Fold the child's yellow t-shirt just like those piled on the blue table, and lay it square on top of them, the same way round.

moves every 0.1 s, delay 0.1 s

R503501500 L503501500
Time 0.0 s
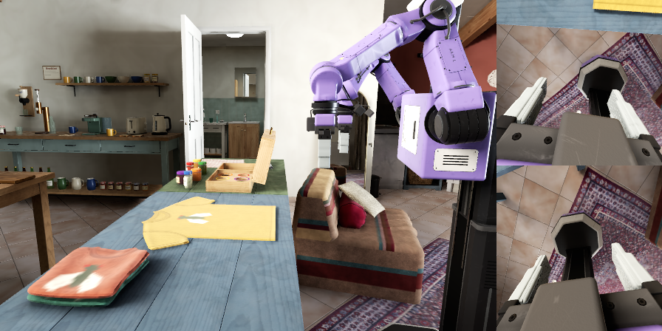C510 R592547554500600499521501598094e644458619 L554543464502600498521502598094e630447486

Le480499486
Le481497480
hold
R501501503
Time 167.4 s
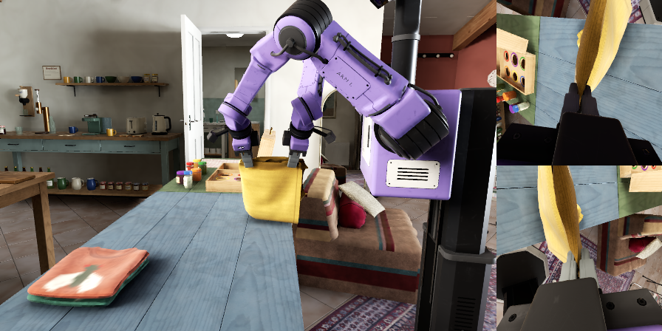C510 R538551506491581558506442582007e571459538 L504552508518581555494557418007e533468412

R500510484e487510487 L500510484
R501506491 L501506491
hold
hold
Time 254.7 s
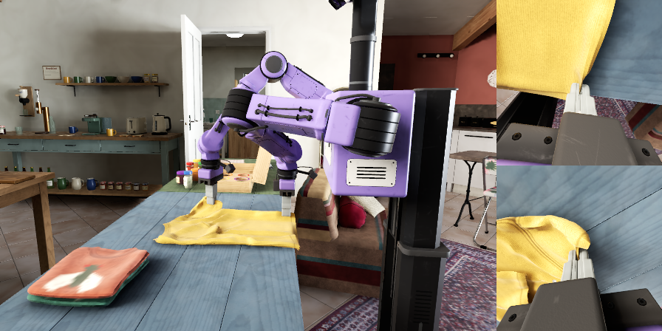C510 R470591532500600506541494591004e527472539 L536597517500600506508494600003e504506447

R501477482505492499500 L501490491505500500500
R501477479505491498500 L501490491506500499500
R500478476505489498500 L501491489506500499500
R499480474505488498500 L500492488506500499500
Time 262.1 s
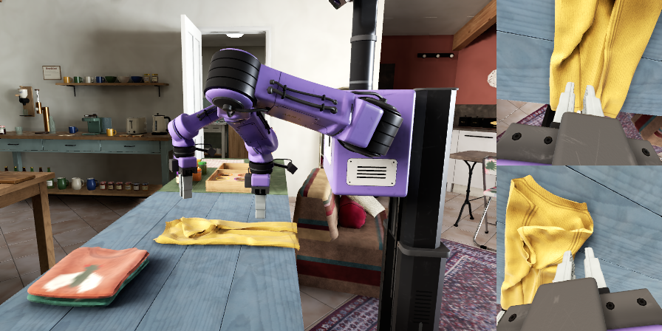C510 R453577504500600501451499587019e518496553 L511583476500600507508493599017e500493398

hold
hold
hold
hold
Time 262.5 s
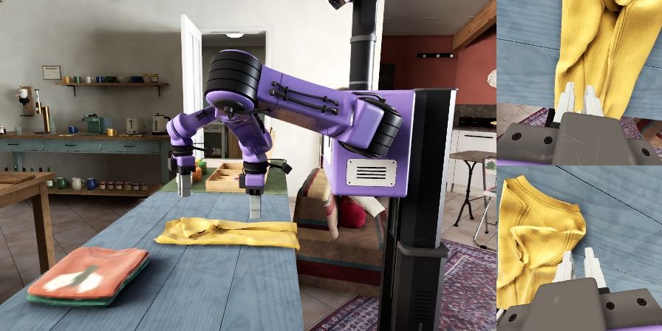C510 R451577507500600500449500586019e518497555 L509583474501600505508495600017e501493395

hold
hold
R504500500500497501538 L498501500500505501540
R506500499500494501500 L496501500500510501500
R507500498500491501500 L494501500499515501500
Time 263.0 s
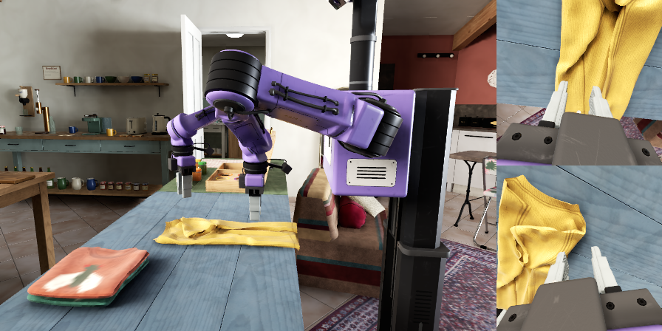C510 R451577507500600500448500586052e518497555 L508583474500600505510495599050e501493395

R507501498500489500500 L493501500499517501500
R507502498500488500500 L492501499499518500500e497512497
R507503498500487500500e497511500 L492501499499518500500e497513496
R507503498500487500500 L492501499500519500500
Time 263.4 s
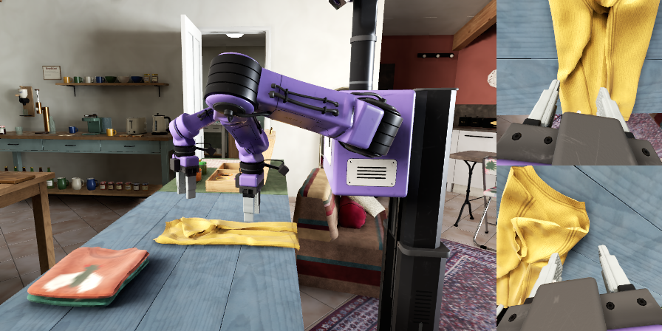C510 R453577507500600500439500579057e519496556 L506583474501600504527496596057e500495394

R508503498500486500500 L493502500500520501500
R508503498500486500500 L492502500500521501500
R508504499500486500500 L492502499499521501500
R507505499500485500500 L492502499499522501500e498511499
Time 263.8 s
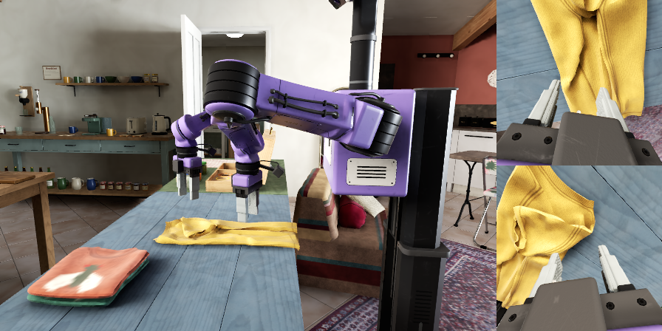C510 R455578506500600500428500569057e519497558 L503584473501600504547496588057e500497393

R507506499500485500500 L492503499499523501500e498512499
R507506498500485500500 L493503499499523501500e497515499
R507507498500485500500 L493503500499523501500
R507507499500484500500 L493503499499523501500
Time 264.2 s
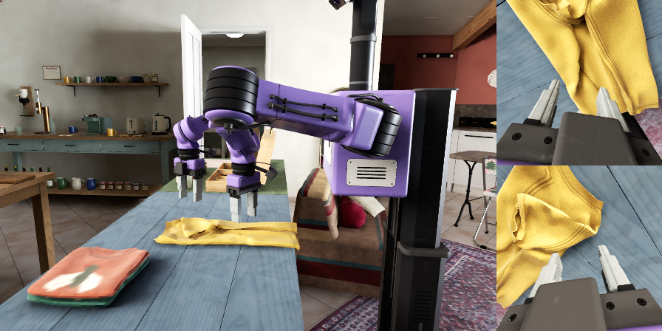C510 R456580505500600500418500557057e519499559 L500584473501600502567497575057e499500392

R507508499500484500500 L494504499499523501500
R507508499500484500500e498514500 L494504499499524501500
R506508499500484500500 L494505500500524501500
R506508499500484501500 L495505500500524500500
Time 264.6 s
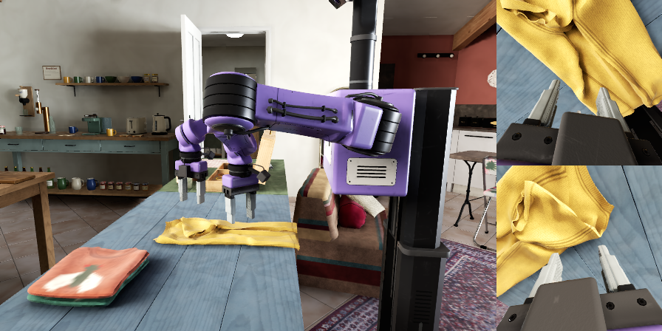C510 R458582505500600500409500542057e519500560 L498585473501600501583499556057e499502392

R505508499500484501500 L495505499499523500500
R505509499500485501500 L496505499499523501500e498512501
R505509500500485500500 L496505499499523501500e498512501
R505510500500487500500 L497506500499522501500e498513500
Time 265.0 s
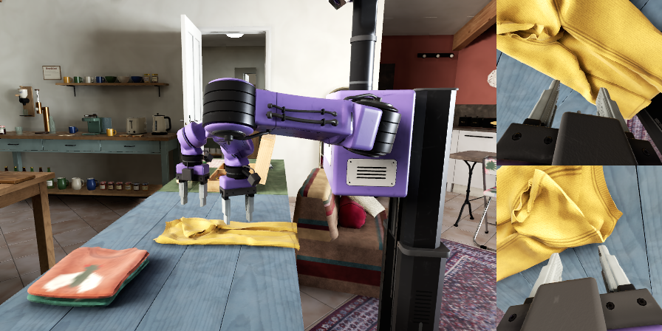C510 R459584504500600500404500527057e519502561 L496586472501600500594499534057e499505392

R505511500500488500500 L497506499499522501500e498513501
R505513500500490500500 L497507500500520501500
R504514500500491500500 L498508499500519500500
R504516500500493500500 L498511499500516500500
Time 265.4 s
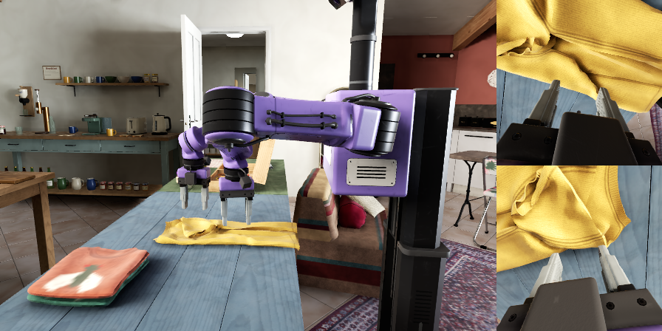C510 R460588504500600500401500514057e519505561 L495588472500600500599500511057e498508392

R502517500500494500500 L499513499500515500500
R502519500e496519494 L499516500500512501500
R502521500 L500519500500510501500
R502522501 L501524500
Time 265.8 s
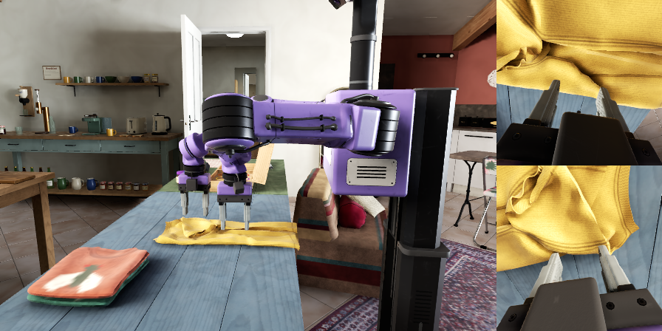C510 R460593504500600500400500508057e518507561 L494592472500600500600500496057e498511392

R502521501 L501525500500503500500
R501516501 L501520498
R501509501 L501512496
R502504502 L501505493
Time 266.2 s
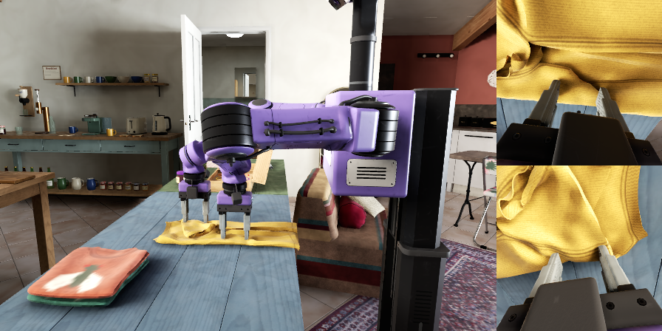C510 R460599504500600500400500508057e518511560 L494599472500600500600500492057e498515393

R502502503 L501502491e503507491
R502501504e499507498 L501501489e503506492
R502501504 L500501489
L500501491
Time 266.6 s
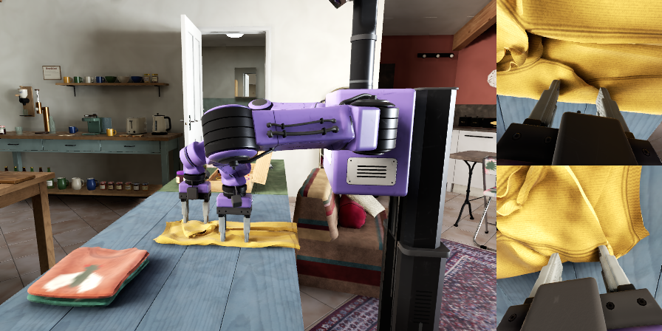C510 R460599505500600500400500508057e518511560 L494599469500600500600500492057e499516390

R502500503 L500500493
hold
hold
L501501499
